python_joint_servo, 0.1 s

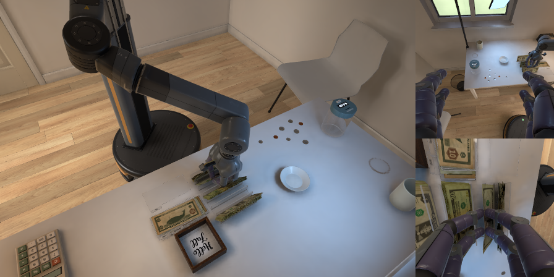R joints 29 61 -51 75 78 -75 -129, 533 -528 54, -15 14 -98, -69 69 21, 0, tips 22 -9 177, 22 9 177, -22 9 178, -22 -9 178. L joints 32 32 -22 126 58 -85 89, 660 71 520, 48 -58 -66, -78 -63 -1, 151, tips 22 88 176, 22 -88 176, -22 -88 176, -22 88 176. Torso joints 797. Camera 618 -1036 836, -16 64 -75, 97 25 1
right.servo_j([0.508, 1.065, -0.892, 1.315, 1.367, -1.306, -2.258])
right.gripper.move(0.000)
right.move_thumb(0.022, -0.009, 0.177)
right.move_index(0.022, 0.009, 0.177)
right.move_middle(-0.022, 0.009, 0.178)
right.move_ring(-0.022, -0.009, 0.178)
left.servo_j([0.567, 0.566, -0.376, 2.196, 1.008, -1.480, 1.561])
left.gripper.move(0.151)
left.move_thumb(0.022, 0.088, 0.176)
left.move_index(0.022, -0.088, 0.176)
left.move_middle(-0.022, -0.088, 0.176)
left.move_ring(-0.022, 0.088, 0.176)
torso.move(0.797)

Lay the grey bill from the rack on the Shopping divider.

right.servo_j([0.505, 1.072, -0.890, 1.327, 1.369, -1.307, -2.253])
right.move_thumb(0.022, -0.004, 0.175)
right.move_index(0.022, 0.001, 0.175)
right.move_middle(-0.022, 0.001, 0.175)
right.move_ring(-0.022, 0.000, 0.175)
